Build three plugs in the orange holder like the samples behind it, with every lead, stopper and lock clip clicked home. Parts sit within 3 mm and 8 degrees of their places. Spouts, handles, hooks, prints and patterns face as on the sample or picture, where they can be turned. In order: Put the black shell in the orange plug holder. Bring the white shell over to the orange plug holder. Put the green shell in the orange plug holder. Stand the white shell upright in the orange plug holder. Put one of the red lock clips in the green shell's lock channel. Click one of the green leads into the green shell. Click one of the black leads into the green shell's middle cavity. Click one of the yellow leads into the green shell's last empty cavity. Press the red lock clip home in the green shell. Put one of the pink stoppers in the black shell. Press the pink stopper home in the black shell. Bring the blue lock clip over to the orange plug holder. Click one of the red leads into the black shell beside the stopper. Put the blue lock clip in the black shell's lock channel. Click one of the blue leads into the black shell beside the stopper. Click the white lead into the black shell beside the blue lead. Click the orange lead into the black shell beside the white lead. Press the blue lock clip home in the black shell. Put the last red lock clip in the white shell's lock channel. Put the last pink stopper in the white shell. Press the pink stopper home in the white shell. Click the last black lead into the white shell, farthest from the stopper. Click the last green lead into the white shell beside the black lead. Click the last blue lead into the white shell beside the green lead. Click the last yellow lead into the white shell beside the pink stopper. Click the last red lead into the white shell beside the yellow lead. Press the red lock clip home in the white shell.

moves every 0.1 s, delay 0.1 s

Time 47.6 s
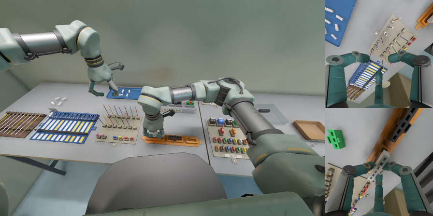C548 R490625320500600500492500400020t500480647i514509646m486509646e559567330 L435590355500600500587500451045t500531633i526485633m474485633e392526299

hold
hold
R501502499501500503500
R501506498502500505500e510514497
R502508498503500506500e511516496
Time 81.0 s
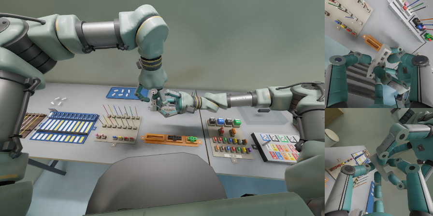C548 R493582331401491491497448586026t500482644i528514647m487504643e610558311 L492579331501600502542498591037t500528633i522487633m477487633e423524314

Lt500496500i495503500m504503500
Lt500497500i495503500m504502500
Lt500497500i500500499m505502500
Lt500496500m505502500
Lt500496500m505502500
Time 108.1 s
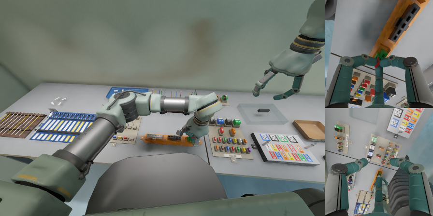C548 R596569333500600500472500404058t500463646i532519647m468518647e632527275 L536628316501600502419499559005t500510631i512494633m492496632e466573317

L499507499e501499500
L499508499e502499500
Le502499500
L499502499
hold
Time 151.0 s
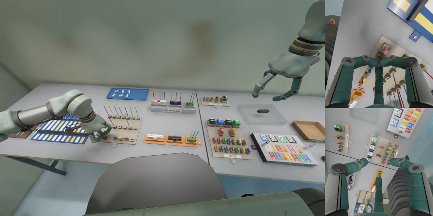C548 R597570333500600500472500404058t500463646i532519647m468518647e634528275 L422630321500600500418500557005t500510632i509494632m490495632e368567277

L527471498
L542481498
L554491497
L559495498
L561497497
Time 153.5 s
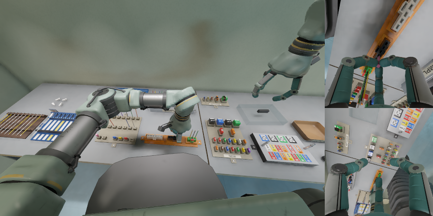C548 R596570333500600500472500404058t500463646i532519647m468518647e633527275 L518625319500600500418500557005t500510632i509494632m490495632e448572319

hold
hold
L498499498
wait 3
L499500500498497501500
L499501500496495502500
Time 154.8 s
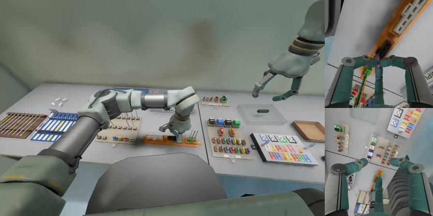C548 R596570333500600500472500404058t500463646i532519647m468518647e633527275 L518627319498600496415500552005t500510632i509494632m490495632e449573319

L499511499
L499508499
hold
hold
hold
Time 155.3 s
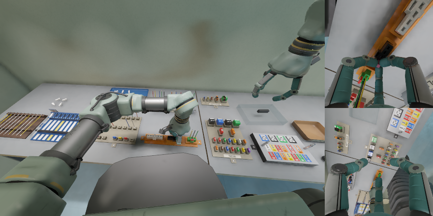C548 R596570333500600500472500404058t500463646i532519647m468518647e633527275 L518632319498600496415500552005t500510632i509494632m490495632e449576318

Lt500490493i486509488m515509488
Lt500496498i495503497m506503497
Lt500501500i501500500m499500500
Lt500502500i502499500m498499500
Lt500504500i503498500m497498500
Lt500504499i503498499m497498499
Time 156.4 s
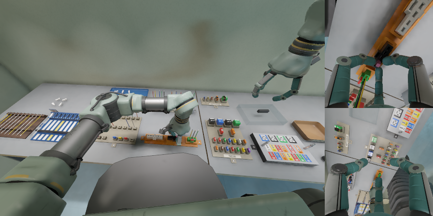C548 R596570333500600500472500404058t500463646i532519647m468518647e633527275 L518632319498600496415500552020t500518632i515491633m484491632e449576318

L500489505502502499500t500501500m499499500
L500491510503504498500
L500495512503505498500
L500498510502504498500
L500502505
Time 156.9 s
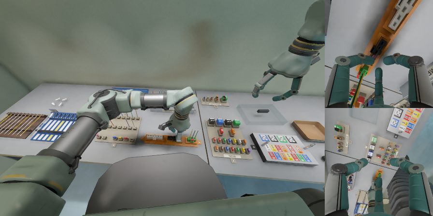C548 R596570333500600500472500404058t500463646i532519647m468518647e633527275 L518628322499600499417500556023t500520632i517490633m483490632e448573319

L499506502
L499511500
L499514499i501499500
L499517499i503498503
L498518500i505497506
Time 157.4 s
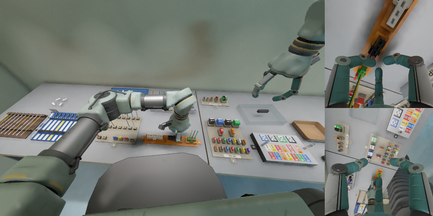C548 R596570333500600500472500404058t500463646i532519647m468518647e633527276 L518631324500600499418501557020t500520632i513493626m483490632e448575319

L498517501i506496509
Li508494512
Li509493515
Li511492517
Li512491518
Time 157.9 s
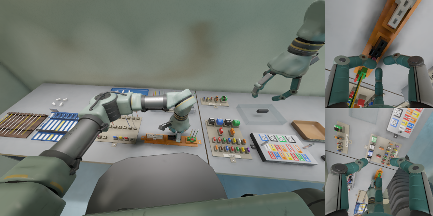C548 R596570334500600500472500404058t500463646i532519647m468518647e633527277 L519632324501600498418502557020t500520632i513493623m483490632e448576320

L498512502i513490519
L498505502i513490519
L497498501
L492496501
L484496500
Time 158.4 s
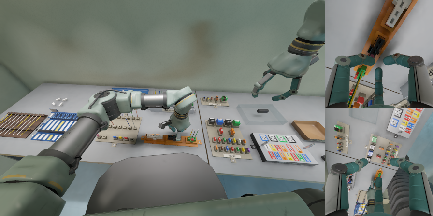C548 R596570334500600500472500404058t500463646i532519647m468518647e633527276 L518630324500600498418501557023t500520632i517490633m483490632e448574319

L470490500502501500500i510494508
L457482499501503500500t500499500i509497506m501501500
L449473498501508500500i504502500
L449468497500513500500i494506493e453478498
L450471496500518500500i492507491
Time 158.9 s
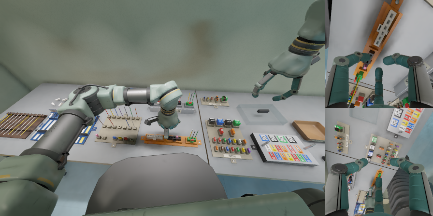C548 R596570333500600500472500404058t500463646i532519647m468518647e633527275 L503622324500600500422500562028t500519633i524485641m484491632e435569319

L451477495500520500500
L451484495500521501500
L450489495500521501500
L450493495500521501500
L450496495500521500500
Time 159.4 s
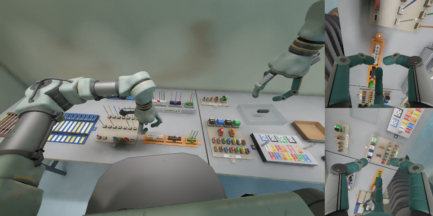C548 R596570333500600500472500404058t500463646i532519647m468518647e633528275 L480614322500600500445500584022t500519633i517490633m484491632e413560315

L451499495500521500500
L451502495500521500500
L450507495500521500500
L450513495500521500500
L451521495500521500500
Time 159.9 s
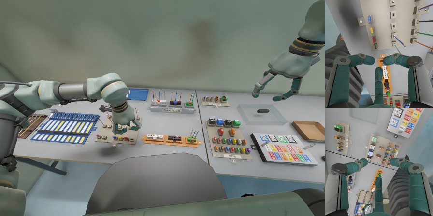C548 R597570333500600500472500404058t500463646i532519647m468518647e633528275 L458615321500600500476500597022t500519633i517490633m484491632e392556304

L453527495500521501500
L459531496500518501500
L466530496500514500500
L477524497500510500500
L485516498500506500500
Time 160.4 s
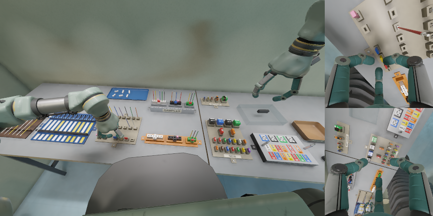C548 R597570333500600500472500404058t500463646i532519647m468518647e634528275 L439628319500600500504500600022t500519633i517490633m484491632e377559291

L493507499
L497502499
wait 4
L500499499
hold
hold
L501504499
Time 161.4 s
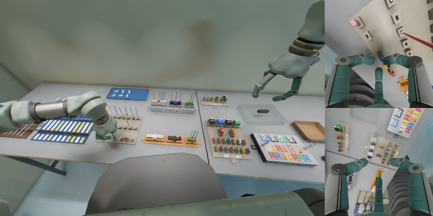C548 R597570333500600500472500404058t500463646i532519647m468518647e633528275 L437631319500600500507500600022t500519633i517490633m484491632e375561288

L501509499
L501513499
L500513499t500497500i496502500m503502500
L500510499t500496500i495503500m504502500
L500506498501501500500t500496500m504502500
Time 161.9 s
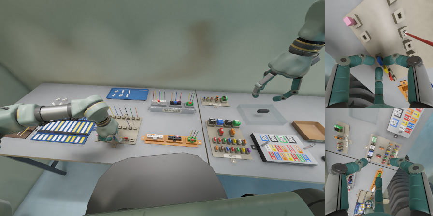C548 R597570333500600500472500404058t500463646i532519647m468518647e633528275 L437636319500600500507500600019t500517633i515491633m485491632e375564288

Lt500496500i495503500m504502500
L500500499t500496500i495503500m504502500
Lt500496500i495503500m504502500
Lt500501500i500500499m504503500
Lt500500499i498501499m500501500
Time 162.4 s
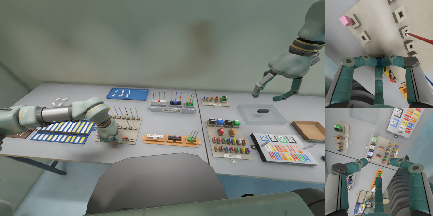C548 R597570333500600500472500404058t500463646i532519647m468518647e633528275 L437637319500600500508500600007t500513633i509494634m490494633e375565288

L499498499t500497498i496503497m502502498
L499491499t500494497i493505496m504503496
L500482499i495504496m504502496
L506470499
L514463498i498504498
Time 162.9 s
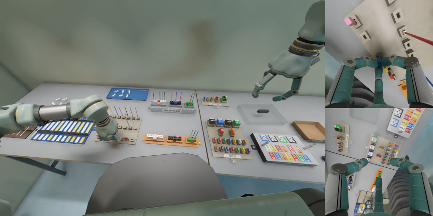C548 R597570333500600500472500404058t500463646i532519647m468518647e634528275 L437634319500600500508500600004t500512632i506495632m492495632e375563288

L530466497m503503498
L545474496
L557482496
L562485496
L563489496
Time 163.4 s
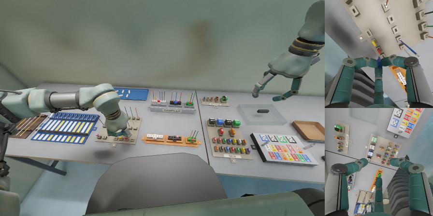C548 R597570333500600500472500404058t500463646i532519647m468518647e633528275 L455621318500600500508500600004t500512633i506495632m492494632e385558299

L563491495
L564495495
L564498495
L564502495i499505497m503504497
L563504496500500499500
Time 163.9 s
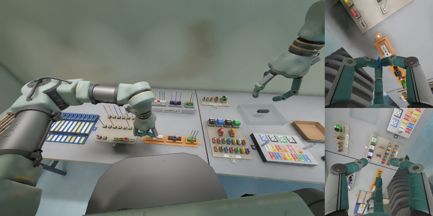C548 R597570333500600500472500404058t500463646i532519647m468518647e633528275 L484619316499600500508500600004t500512633i506495632m492495632e412558315

L562506496
L559508496
L549512496
L536517496
L520518497t500495497i500505499m502503498
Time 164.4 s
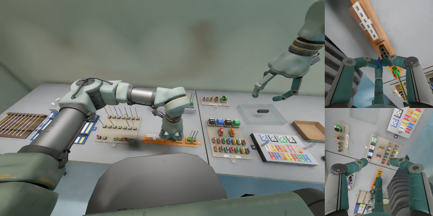C548 R596570333500600500472500404058t500463646i532519647m468518647e633527275 L511623315500600500508500600004t500512633i507495632m492495632e439562321

L508516499
L501509499
hold
hold
hold
L500500499499495497500
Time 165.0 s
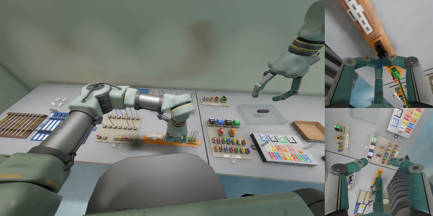C548 R596570333500600500472500404058t500463646i532519647m468518647e633527275 L515629315500600500508500600005t500512633i507495632m492495632e445566320

L501501499498490495500
L501502499498487493500
L501502499498487493500
L500502499499491495500
L500501499
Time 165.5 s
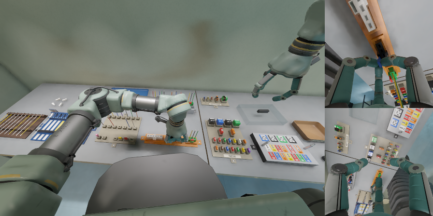C548 R596570333500600500472500404058t500463646i532519647m468518647e633527275 L515630315507600498494502600005t500512633i507495632m492495632e441571319

L500502499
L500505499
L500508499
L499510499i498505497m502505497
L499509499t500496498i497505497m503506498
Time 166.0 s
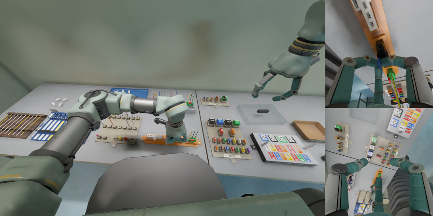C548 R596570333500600500472500404058t500463646i532519647m468518647e633528276 L516631315510600498490503600004t500511631i507496632m492495631e440574319

Lt500495498i496505496
Lt500496498i496507496m504500498
L500500499
hold
Li497505497
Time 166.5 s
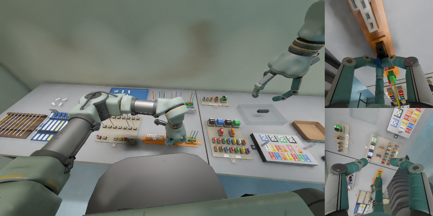C548 R596570333500600500472500404058t500463646i532519647m468518647e633527276 L516633315510600498490503600002t500511631i508495632m494498629e440575319

Lt500499499i499502499m501500499
Lt500501500i501500500m499500500
Lt500503500i502499500m498499500
Lt500504500i503499500m496498500
Lt500505500i504498500m495498500
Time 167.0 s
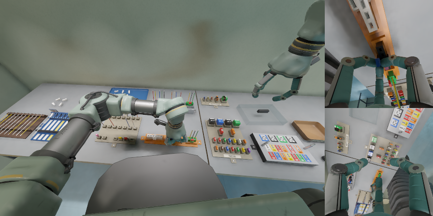C548 R596570333500600500472500404058t500463646i532519647m468518647e633527275 L516633315510600498490503600004t500513631i509494631m493498629e440575319

Lt500506501i506497501m494496502
Lt500506502m495496503
L499498499t500505503m496496503
L498491499t500504503
L495483500500499500500t500498502i498501500m501499501
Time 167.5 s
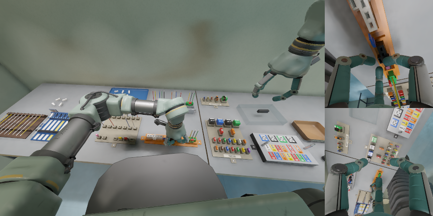C548 R596570333500600500472500404058t500463646i532519647m468518647e633527275 L516633315509600498491503600018t500519632i515491632m486493632e440575319

L484475504499495501500t500497499i497502498m503501499
L470472508499490501500t500494497i495503497m506503497
L454472511499485502500t500497499i499501500m501500500
L445473513499482502500i499501500m501500500
L441474515499480502500t500500502i502499502m498498502
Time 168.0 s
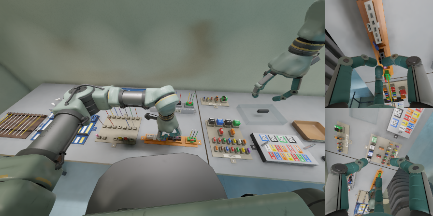C548 R596570333500600500472500404058t500463646i532519647m468518647e633527275 L504623318508600498477503597011t500515631i511493631m489494631e431568319

L440474515499479502500t500500501m498499501
L441474515499479502500
L440474515499480503500e451486482
L441475515499480502500e454485480
L440476516499480502500e456484478
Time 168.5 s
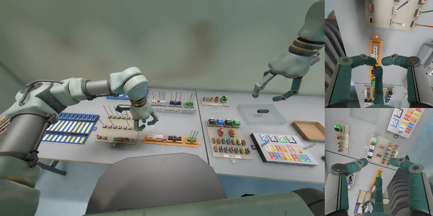C548 R597570333500600500472500404058t500463646i532519647m468518647e633528275 L477611325506600499447504585014t500515633i513493632m487492632e407561313

L439481516500479502500e459486476
L437487516500479503500
L437497516500479503500
L438506515500479503500
L444513514500481502500
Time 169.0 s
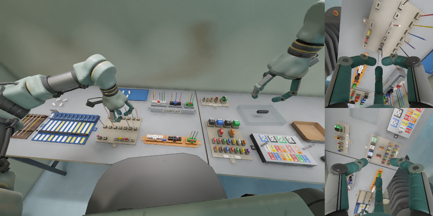C548 R597571333500600500472500404058t500463646i532519647m468518647e634528275 L449607333502600500422502563014t500515633i513493632m487492632e388556301

L452516512500484502500
L465515508500488501500
L477510505500492501500
L489505502
hold
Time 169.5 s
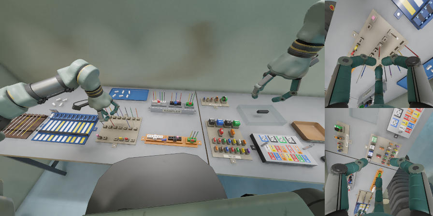C548 R597571333500600500472500404058t500463646i532519647m468518647e634528275 L431613338501600500411501545014t500515633i513493632m487492632e378559292

hold
hold
L499504497501500500500
L499511496
L499523497
L500532499
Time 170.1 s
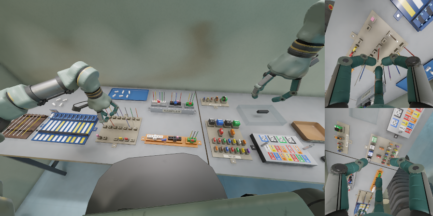C548 R597571333500600500472500404058t500463646i532519647m468518647e634528275 L431615337500600500410500544014t500515633i513493632m487492632e377560291

L500534500
L499529501t500496500i497502500m503502500
L499520501t500495500i496502500m504502500
L499513500t500495500i496502500m504502500
L500506499t500495500i496502500m504503500
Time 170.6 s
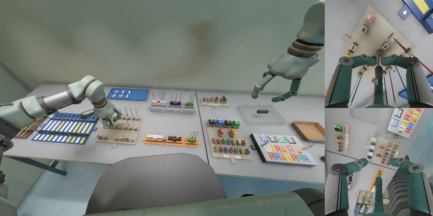C548 R597571333500600500472500404058t500463646i532519647m468518647e634528275 L431628338500600500410500544009t500512633i511494633m489493633e378568290

Lt500495500i496503500m504503500
Lt500495500i496503500m504503500
Lt500498500i496503500m502501500
Lt500493494i490506491m511506491
L499498499t500485486i480511479m520511479
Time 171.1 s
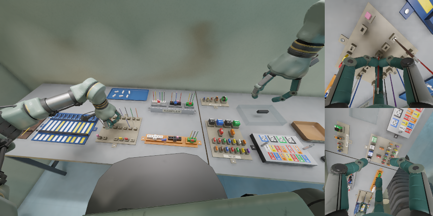C548 R597571333500600500472500404058t500463646i532519647m468518647e634528275 L431630338500600500410500544000t500507633i507496634m493496634e378569290

L499492499t500480480i475514468m526515468
L499482499t500481482i475513470m525514470
L500465500i475513471
L500452499
L504447498
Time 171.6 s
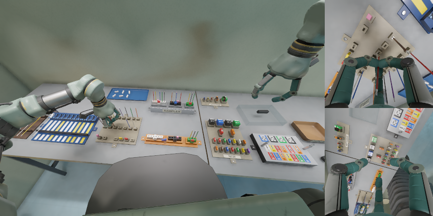C548 R597571333500600500472500404058t500463646i532519647m468518647e634528275 L431625338500600500410500544000t500506632i507497632m493497632e378566291

L510451496
L525459494
L539466492
L551473490
L557479489
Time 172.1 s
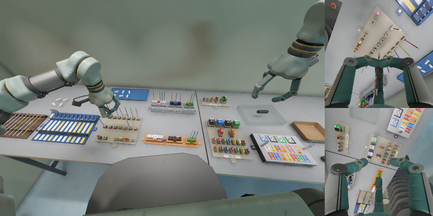C548 R597571333500600500472500404058t500463646i532519647m468518647e634528275 L441603336500600500410500544000t500506632i507497632m493497632e384554298

L560485488
L561490487500500500500
L561494487
L561497488
L561501488
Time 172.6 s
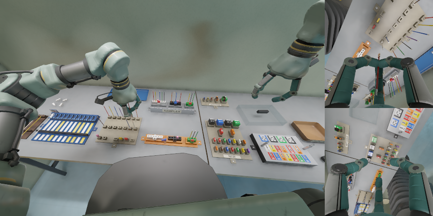C548 R597571333500600500472500404058t500463646i532519647m468518647e633528275 L466598332500600501410499544000t500506632i507497632m493497632e400552310

L561504487
L560510487
L558516488
L555524489
L552529489
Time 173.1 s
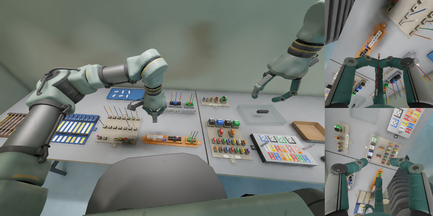C548 R597571333500600500472500404058t500463646i532519647m468518647e633528275 L494601327500600500410500544000t500506632i507497632m493497632e425555319

L549531485t500482483i474512470e549529502
L547529482
L540527482
L531525485
L518521490
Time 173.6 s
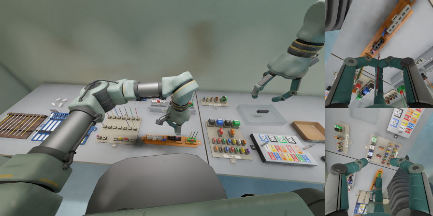C548 R596571333500600500472500404058t500463646i532519647m468518647e633528275 L518616320500600500410500544000t500506632i506497632m493497632e450568320

L507516494
L500509498
hold
hold
hold
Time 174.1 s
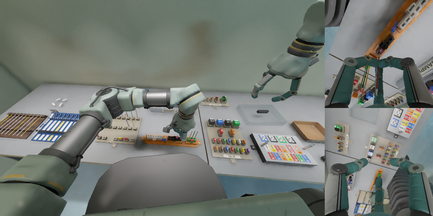C548 R596571333500600500472500404058t500463646i532519647m468518647e633528275 L521622318500600500410500544000t500506632i506497632m493497632e451571319

L499500499499500498500
L498502500498500496500
L497504500
L498505500499500498500
L499508499
